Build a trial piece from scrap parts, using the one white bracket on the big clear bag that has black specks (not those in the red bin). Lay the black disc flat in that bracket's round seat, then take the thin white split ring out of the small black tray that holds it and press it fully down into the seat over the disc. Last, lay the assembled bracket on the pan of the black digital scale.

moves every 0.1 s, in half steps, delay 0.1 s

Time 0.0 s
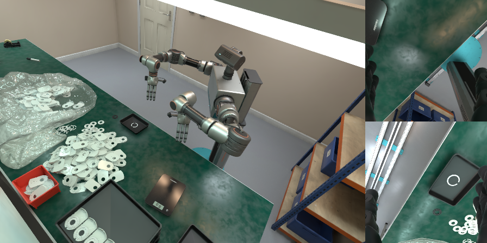C542 R471704551500600500495500400126t500425645i523574647m500574647r477574647e505661625 L525699451500600500505500600126t500576645i523426647m500426647r477426647e575643385

hold
B501499501
B503498504
B507496508
B510493513
B513490517
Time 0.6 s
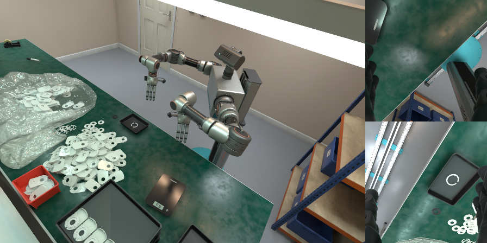C542 R469704550500600500497500400126t500425645i523574647m500574647r477574647e500660625 L524699451500600500503500600126t500576645i523426647m500426647r477426647e576643386

B516488521
B520485525
B523482528
B526479532
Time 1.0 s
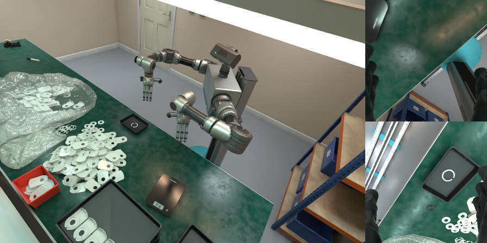C542 R461704546500600500503500400126t500425645i523574647m500574647r477574647e486660623 L523699451500600500496500600126t500576645i523426647m500426647r477426647e579643391

B528476536
B530473539
B533469542
B535465545
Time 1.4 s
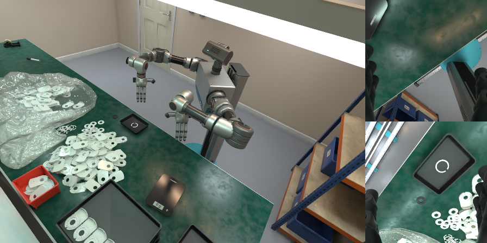C542 R448704541500600500515500401126t500425645i523574647m500574647r477574647e464660620 L521699454500600500485500599126t500576645i523426647m500426647r477426647e583643400

B536461548
B537457550
B538453553
B538449555
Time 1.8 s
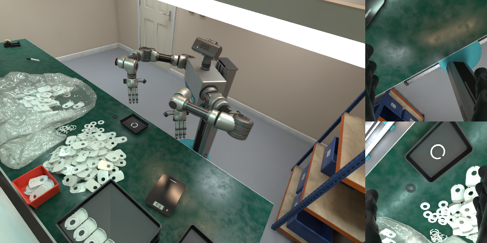C542 R433704535500600500529500404126t500425645i523574647m500574647r477574647e436660616 L517699460500600500471500596126t500576645i523426647m500426647r477426647e587643417

B537445556
B536441557
B535438559
B533435560
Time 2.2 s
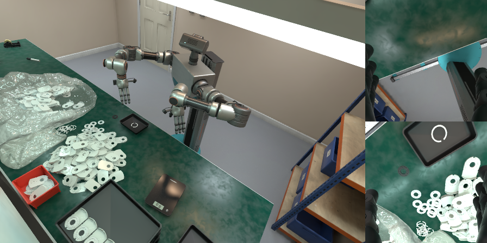C542 R417704530500600500545500411126t500425645i523574647m500574647r477574647e407661611 L514699471500600500455500589126t500576645i523426647m500426647r477426647e590643441

B530433561
B527431561
B524430561
B521429561
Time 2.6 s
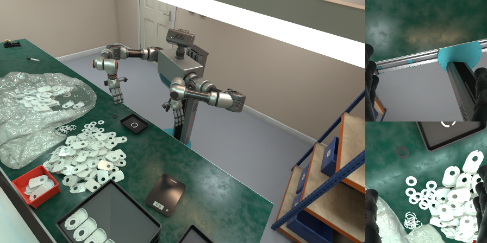C542 R404704528500600500561500421126t500425645i523574647m500574647r477574647e379661605 L510699486500600500439500579126t500576645i523426647m500426647r477426647e591643473

B517429561
B513429560
B510431558
B507433557
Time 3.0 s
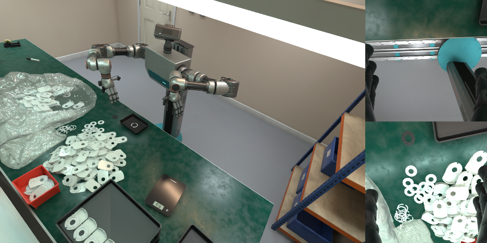C542 R396704527500600500574500433126t500425645i523574647m500574647r477574647e357661600 L507699506500600500426500567126t500576645i523426647m500426647r477426647e590643508

B503436555
B500438553
B498442551
B496445549
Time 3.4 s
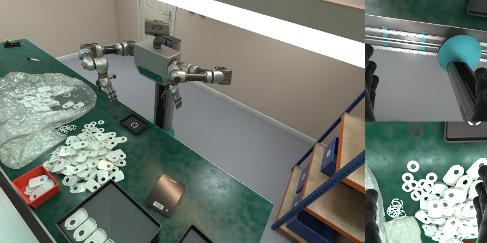C542 R391704530500600500584500446126t500425645i523574647m500574647r477574647e342661595 L505699527500600500416500554126t500576645i523426647m500426647r477426647e587643542

B494449547
B493453544
B493458540
B492463537
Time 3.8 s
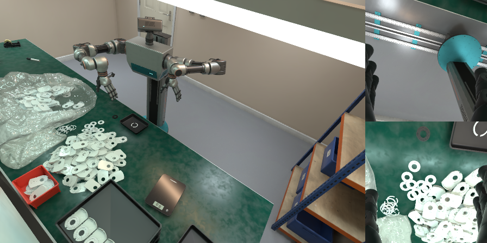C542 R390704533500600500591500459126t500425645i523574647m500574647r477574647e333661591 L503699547500600500409500541126t500576645i523426647m500426647r477426647e583643572

B491467533
B492471530
B492475526
B493479522
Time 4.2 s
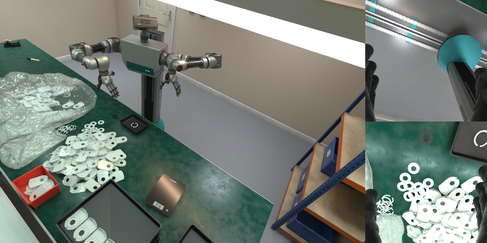C542 R392704536500600500595500468126t500425645i523574647m500574647r477574647e330660589 L503699561500600500405500532126t500576645i523426647m500426647r477426647e580643593

B494483518
B495487515
B497491510
B498495506
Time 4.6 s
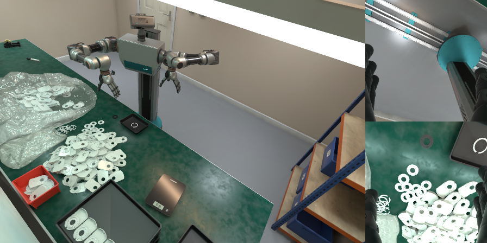C542 R393704538500600500596500473126t500425645i523574647m500574647r477574647e328661588 L502699569500600500404500527126t500576645i523426647m500426647r477426647e578643603

hold
hold
hold
hold
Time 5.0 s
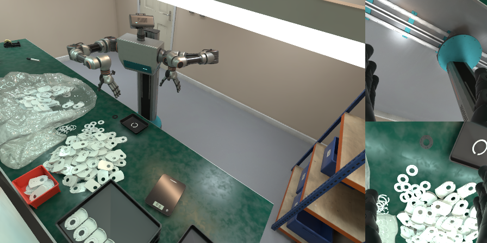C542 R393704538500600500596500473126t500425645i523574647m500574647r477574647e328661588 L502699569500600500404500527126t500576645i523426647m500426647r477426647e578643604

hold
R474506505500508500500t500504500i500496500m500496500r500496500 L512500491
R446512510500514500500t500509500i500491500m500491500r500491500 L526500484
R424516514500520500500t500511500i500489500m500489500r500489500 L533500479
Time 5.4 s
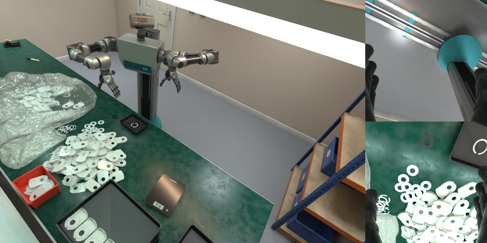C542 R389705539500600500595500470126t500427645i523571647m500571647r477571647e323661590 L504699568500600500404500527126t500576645i523426647m500426647r477426647e579646604

R409518515500524500500t500510499i500489499m500489499r500489499 L534500477
R402520518500526500500t500508499i500489499m500489499r500489499 L536500476
R400520518500528500500t500507500i500489500m500489500r500489500 L536500476
R400522518503528501500t500506500i500488500m500488500r500488500 L535500478
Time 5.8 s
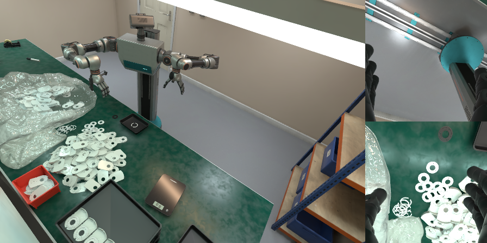C542 R370709542500600499588499453100t500439645i523556646m500556646r477556646e308665601 L512699563499600500404499527126t500576645i523426647m500426647r477426647e582657605

R399522516503526501500t500507500i500487500m500487500r500487500 L529500481
R399520516500526500500t500508500i500488500m500488500r500488500 L519500489
R400520518500528500500t500509499i500488500m500488500r500488500
R398522519501528502500t500509499i500488500m500488500r500488500 L500500500
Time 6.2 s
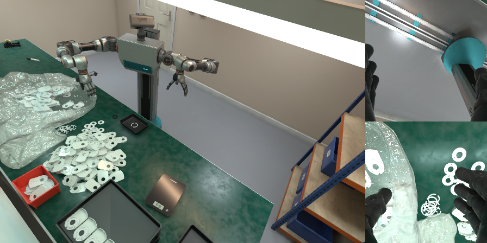C542 R348714546500600500577499436078t500446645i523542646m500542646r477542646e296668613 L517699560499600500404499527126t500576645i523426647m500426647r477426647e583664605

R397522517501528502500t500510500i500488500m500488500r500488500
R399520516500528500500t500511500i500488500m500488500r500488500
R402520518500526500500t500511500i500488500m500488500r500488500
R400520518501526502500t500512500i500488500m500488500r500488500
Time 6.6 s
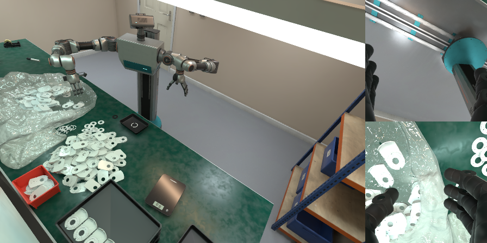C542 R325718550501600500561500421053t500457645i523528647m500528647r477528647e288670625 L517699560500600500404500527126t500576645i523426647m500426647r477426647e583663605

R400520518501528502500t500512500i500495500m500495500r500495500
R399522516500528500500t500512500i500495500m500495500r500495500
R399522516500526500500t500512500i500498500m500498500
R400520518500526500500t500512500r500498500e483500541
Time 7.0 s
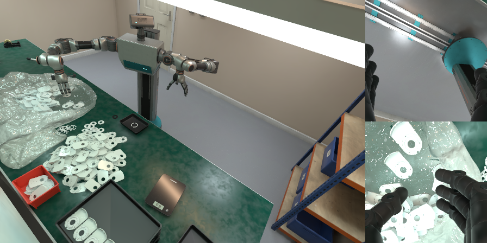C542 R303723554501600500544500410032t500470645i523519647m500519647r477519647e283672635 L517699560500600500404500527126t500576645i523426647m500426647r477426647e583663605

R400520518499528503500t500507498i500495499m500495499r500495499
R402520518499528503500t500502500i500499500m500499500r500499500
R404520517501526502500t500502500i500499500m500499500
R409520515500524500500t500512496i500495498m500495498r500495498
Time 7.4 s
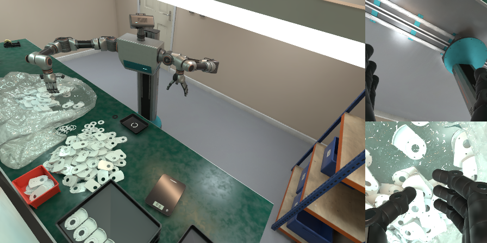C542 R282727558500600500524500403021t500478644i523517646m500517646r477516646e281673641 L517699560500600500404500527126t500576645i523426647m500426647r477426647e583662605

R416518515498522501500t500501500i500501500m500501500r500502500
R428514512499518503500t500500501
R438512512501512502500
R448512509501506502500
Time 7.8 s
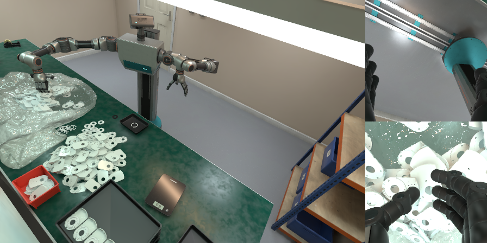C542 R264731561501600500509500400018t500481644i523517646m500517646r477517646e280674642 L517699560500600500404500527126t500576645i523426647m500426647r477426647e583662605

R458510507
R476506505
hold
hold
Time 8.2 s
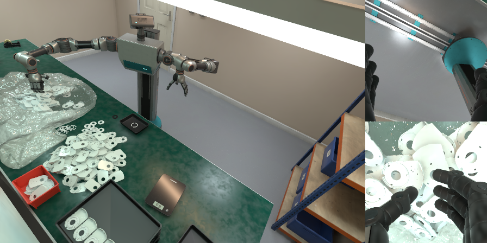C542 R257733562500600500508500400020t500480645i523517646m500517646r477518646e280674642 L517699560500600500404500527126t500576645i523426647m500426647r477426647e583662605

hold
hold
R500522504493504511500t500503500i500498500m500498500r500498500
R499542509488506519500t500504499i500499500m500499500r500499500
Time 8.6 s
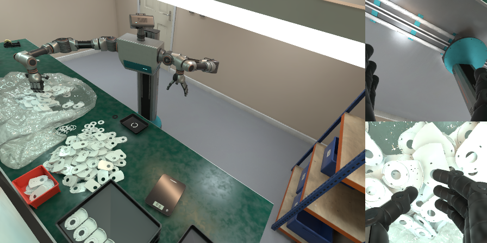C542 R257733562499600499507500400019t500480645i523517646m500517646r477518646e280675644 L517699560500600500404500527126t500576645i523426647m500426647r477426647e583662605

R498548511486506520500t500511496i500495499m500495499r500495499
R499546509487504518500t500502499i500499500m500499500r500499500
R500540504493502509500t500508497i500496499m500496499r500496499
R496532501t500496502i500501501m500501501r500500501
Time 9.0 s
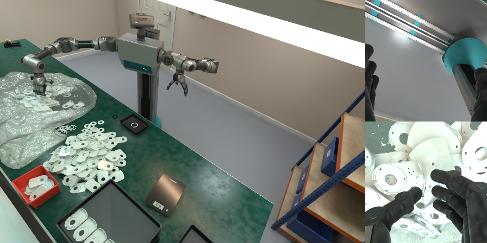C542 R256744564485598491504492400010t500486643i523514646m500514646r477515646e278677651 L517699560500600500404500527126t500576645i523426647m500426647r477426647e583662605

R496524500
R497518499
R499510498
hold
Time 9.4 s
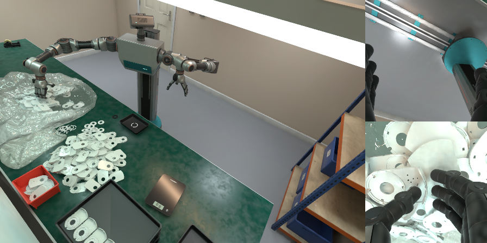C542 R256748564485598491504491400014t500484645i523515647m500515647r477515647e278679650 L517699560500600500404500527126t500576645i523426647m500426647r477426647e583662605

hold
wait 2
R499502503
hold
hold
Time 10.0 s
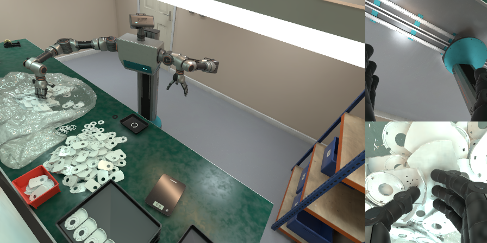C542 R256749564485598491504491400014t500483645i523515647m500515647r477515647e278679650 L517699560500600500404500527126t500576645i523426647m500426647r477426647e583662605

hold
Rt500505500i500495500m500495500r500494500
hold
Rt500505500i500494500m500494500r500494500
Rt500505500i500494500m500494500r500494500
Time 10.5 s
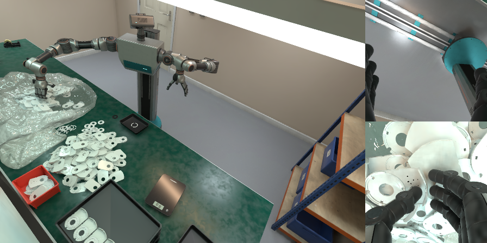C542 R256749564485598491504491400006t500487645i523511647m500511647r477510647e278679650 L517699560500600500404500527126t500576645i523426647m500426647r477426647e583662605

Rt500505500i500494500m500494500r500494500
Rt500505500i500495500m500495500
R502494499t500501499i500499499m500498499r500499499
R504484499t500504498i500499499m500497498r500498499
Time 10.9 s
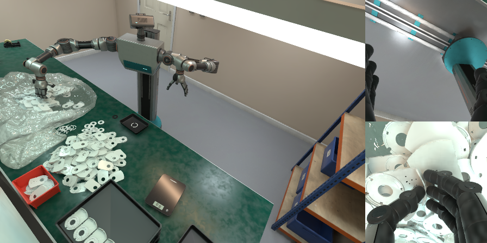C542 R256748564485598491504491400000t500490646i523505647m500508648r477505647e278679650 L517699560500600500404500527126t500576645i523426647m500426647r477426647e583662605

R504470500t500507496i500498498m500495497r500497498
R504460500
R505456502t500507497i500497499m500494498r500497499
R505456502e498480505
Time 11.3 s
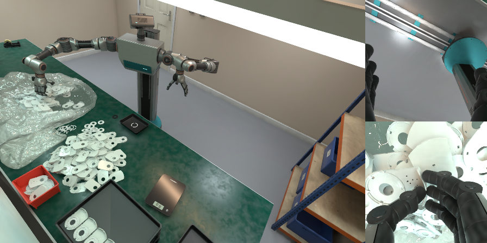C542 R257741564485598491504491400000t500491644i523504645m500507647r477504646e278676652 L517699560500600500404500527126t500576645i523426647m500426647r477426647e583662605

R503466503e498484507
R501484502e499490503
hold
R499500498
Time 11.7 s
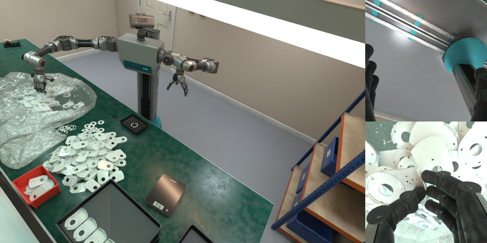C542 R257736565484598491504491400000t500491644i523503645m500507647r477504646e278674652 L517699560500600500404500527126t500576645i523426647m500426647r477426647e583662605

hold
R516500503502492499500t500510496i500497499m500492497r500496498
R544500505504476500500t500511495i500496498r500495498
R571502507507462502500m500491496
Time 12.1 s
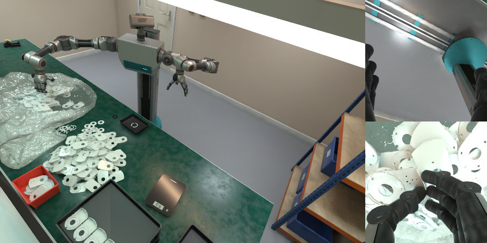C542 R261736565485598491512493401000t500491644i523503645m500507647r477503646e277674653 L517699560500600500404500527126t500576645i523426647m500426647r477426647e583662605

R592502510509450501500t500511495
R604502510511444500500
R609502510513442500500
R609504510512440498500
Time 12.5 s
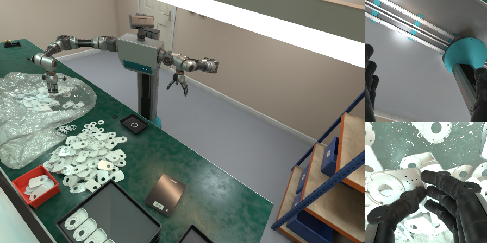C542 R283737567487599493550500413000t500491644i523503645m500507647r477503646e277674653 L517699560500600500404500527126t500576645i523426647m500426647r477426647e583662605

R611504512512440498500
R611502512510440498500
R610500510509440496500e508500469
R610502510509440496500e511496460
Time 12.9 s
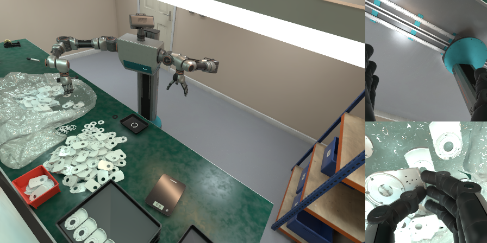C542 R307737570491599495583505444000t500491644i523503645m500507647r477503646e278675649 L517699560500600500404500527126t500576645i523426647m500426647r477426647e583662605

R610504510509440496500
R611502512509440496500
R611500512507440495500
R609502512507440495500
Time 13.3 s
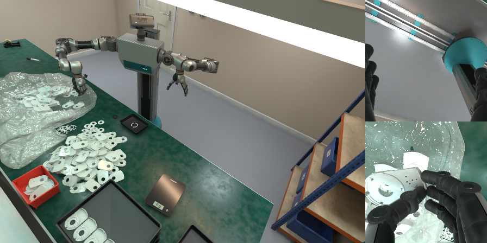C542 R331738573494600497599505487000t500491644i523503645m500507647r477503646e282675638 L517699560500600500404500527126t500576645i523426647m500426647r477426647e583662605

R609502510507440495500
R610502510507440495500e535504429
R610502510507440495500e539504428
R609506510504440494500e542508431
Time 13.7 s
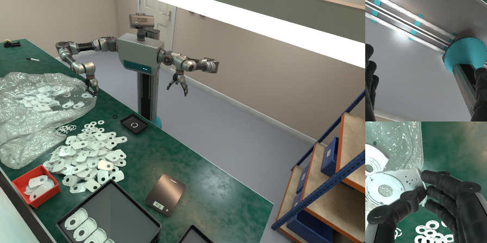C542 R355738575497600500595502532000t500491644i523503645m500507647r477503646e289677623 L517699560500600500404500527126t500576645i523426647m500426647r477426647e583662605

R607512513504442492500e551510430
R603524513504442492500e556518432
R598540510502440495500
R589552509502452495500
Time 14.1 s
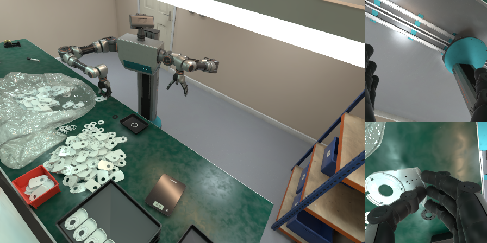C542 R378744578501600503571498571000t500491644i523503645m500507647r477503646e301680608 L517699560500600500404500527126t500576645i523426647m500426647r477426647e583662605

R580556508500472496500
R565556508499486496500
R549558505
R531556503
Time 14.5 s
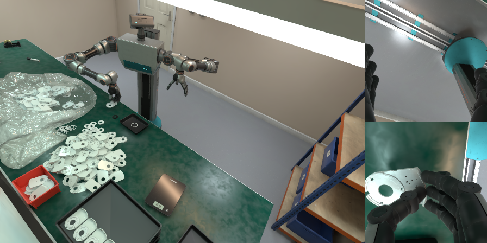C542 R393756579502600503560496580000t500491644i523503645m500507647r477503646e312689599 L517699560500600500404500527126t500576645i523426647m500426647r477426647e583662605

R513550501
R504540500
R500532500500500500500
R498520501
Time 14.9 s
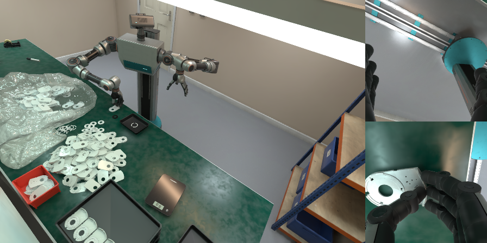C542 R395765579502600503560496580000t500491644i523503645m500507647r477503646e314695599 L517699560500600500404500527126t500576645i523426647m500426647r477426647e583662605

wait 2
R500506500
hold
R498502501t500505498i500499500m500495499r500497499
R498500501t500500501i500500501m500500501r500499500
R500498500t500499500i500501500m500501500r500501500
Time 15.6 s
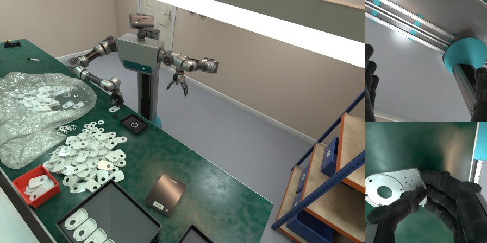C542 R395766579502600503560496580000t500491644i523503645m500507647r477504646e314695599 L517699560500600500404500527126t500576645i523426647m500426647r477426647e583662605

Rt500498500i500502500m500501500r500502500
Rt500498499i500502499m500502499r500503499
R500498500t500497499i500503499m500503499
R500490500t500491499i500510500m500509499r500511500
R500482500t500486501i500516502m500513500r500516501
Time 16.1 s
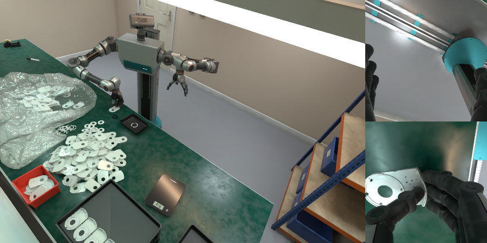C542 R395765579502600503560496580004t500488644i523506645m500510647r477507646e314694599 L517699560500600500404500527126t500576645i523426647m500426647r477426647e583662605

R498470501t500489501i500515502m500512500r500515501
R498456501i500510501m500507500
R500460500
R502480499
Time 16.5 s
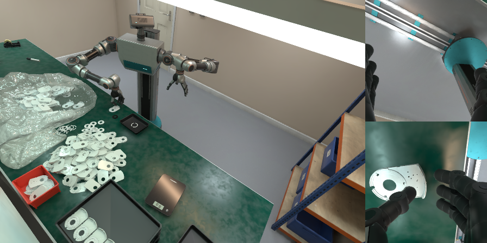C542 R394758579502600503560496580028t500477645i523521646m500522647r477522647e313691599 L517699560500600500404500527126t500576645i523426647m500426647r477426647e583662605

Rt500499500i500501500
Ri500501500
hold
Rt500497501i500505501m500503501r500504501
Rt500485504i500517503m500515504r500517503
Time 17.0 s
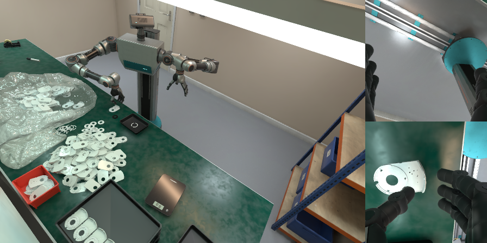C542 R395756579502600503560496580029t500476645i523523646m500523647r477523647e313690599 L517699560500600500404500527126t500576645i523426647m500426647r477426647e583662605

Rt500470505i500545501m500533504r500545501
Rt500457501i500567487m500543500r500567487
Rt500461496i500560480m500537496r500560480
hold
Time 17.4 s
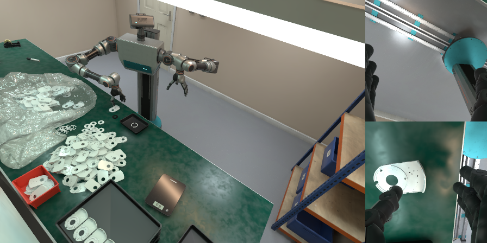C542 R395756579502600503560496580097t500444650i523577645m500559651r477577645e313690599 L517699560500600500404500527126t500576645i523426647m500426647r477426647e583662605

Ri500516489
Rt500493498r500506495
Rt500496499i500503498
R499500492500490500500t500504499m500495499
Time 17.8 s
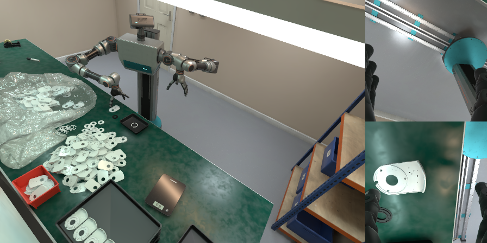C542 R395756579502600503560496580126t500425645i523602630m500574647r477601630e313690599 L517699560500600500404500527126t500576645i523426647m500426647r477426647e583662605

R500502478499468498500t500512500m500489500
R501504468497454499500m500489500e509488490
R500504466497450499500t500509499m500489500e510482488
R500502466497450499500t500507499m500489499e511488489
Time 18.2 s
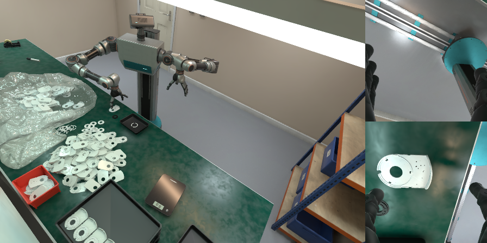C542 R395757574502600503538497592109t500435646i523603629m500563647r477602630e315688597 L517699560500600500404500527126t500576645i523426647m500426647r477426647e583662605

R500500466497450499500t500506500m500489500
R500502466498450501500t500506500m500489500
R500504466498450501500t500507500m500488497
R502504465497450499500t500508500m500488494
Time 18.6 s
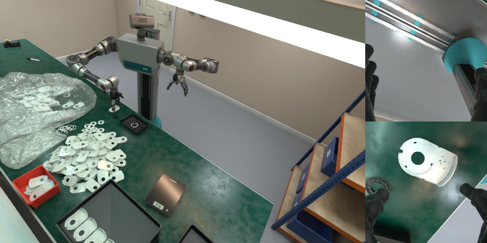C542 R395757567501600503501497600089t500442645i523603629m500549647r477602630e318687595 L517699560500600500404500527126t500576645i523426647m500426647r477426647e583662605

R502502465497450499500t500508500m500488488
R500502466497450499500t500509499m500495493
R500502466497450499500t500509497m500496493
R501502468498450501500t500509494m500497495
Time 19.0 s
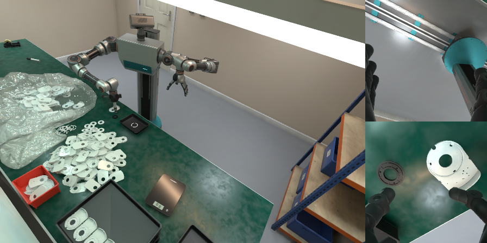C542 R395758559501600502463498593067t500451645i523603629m500536637r477602630e320686593 L517699560500600500404500527126t500576645i523426647m500426647r477426647e583662605

R501502468496450501500t500509490
R500504466497450499500t500510487
R502504465497450499500t500504493
R502504465498450501500t500502496
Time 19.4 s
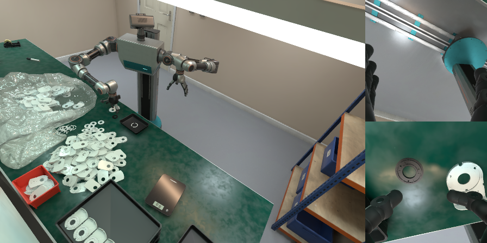C542 R395759552501600501431500573051t500464634i523603629m500533632r477602630e324686591 L517699560500600500404500527126t500576645i523426647m500426647r477426647e583662605

R500502466498450501500t500501497
R501502468498450501500t500501501m500498499
R500502466498450501500t500502503i500498502m500493498r500497502
R500502472498462501500t500501500i500500499m500500499r500501500
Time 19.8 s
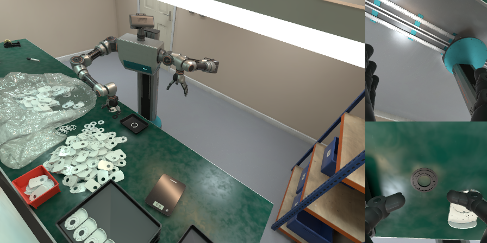C542 R395759544500600501409500541049t500465631i523603629m500532631r477602630e328685589 L517699560500600500404500527126t500576645i523426647m500426647r477426647e583662605

R500502487498482501500m500502500
Rt500500497
Ri500502498m500502501
Ri500502498
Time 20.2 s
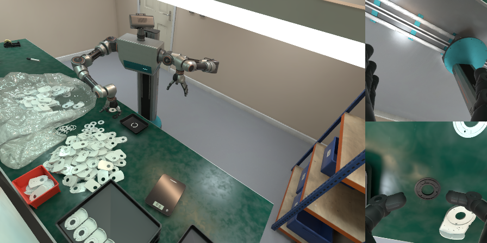C542 R395760542500600500404500529048t500466630i523599632m500532631r477602629e328685588 L517699560500600500404500527126t500576645i523426647m500426647r477426647e583662605

R501510508500498500500
R504528522500494500500
R504540528500492500500i500502498
R503542520499494498500
